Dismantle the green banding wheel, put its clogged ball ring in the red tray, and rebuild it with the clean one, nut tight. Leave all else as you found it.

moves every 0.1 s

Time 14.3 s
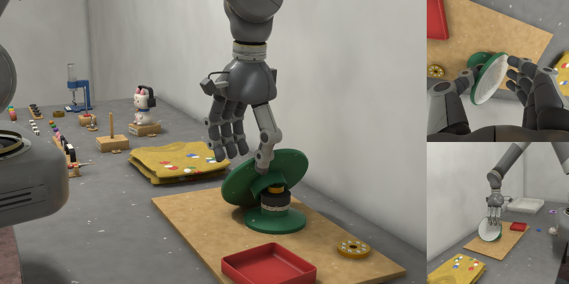C516 R512576494495600507440491580060t500445676i530526678m500529678r470531678e455440448

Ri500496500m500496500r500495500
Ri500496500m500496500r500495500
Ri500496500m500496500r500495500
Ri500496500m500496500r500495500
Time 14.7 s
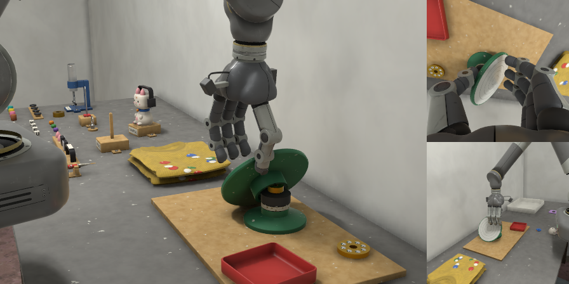C516 R512576494495600507440491580056t500445676i530522678m500524678r470525678e455440448

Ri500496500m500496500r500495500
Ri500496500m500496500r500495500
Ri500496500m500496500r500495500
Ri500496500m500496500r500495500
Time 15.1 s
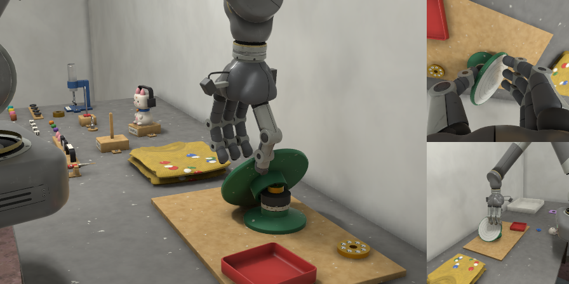C516 R512576494495600507440491580051t500445676i530517678m500520678r470519678e455440448

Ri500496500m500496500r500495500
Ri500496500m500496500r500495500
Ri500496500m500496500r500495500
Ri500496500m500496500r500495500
